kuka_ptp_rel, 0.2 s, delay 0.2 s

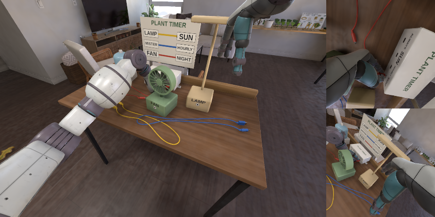R joints 132 53 -66 122 74 -98 64, 671 -171 304, 0 0 -100, 100 0 0, 119, tips 21 -14 152, 30 130 154, 6 130 155. L joints 91 24 -40 82 67 -84 160, 930 33 52, 47 -82 -33, 22 -25 94, 0, tips 25 -55 150, 28 -80 157, 9 -54 93. Torso joints 295. Base. Camera 257 6 453, 75 5 -66, 7 -100 0

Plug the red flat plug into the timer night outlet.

L: PTP_REL {A1 0.06, A2 -0.13, A3 0.21, A4 -0.31, A5 0.35, A6 0.04, A7 -0.35}
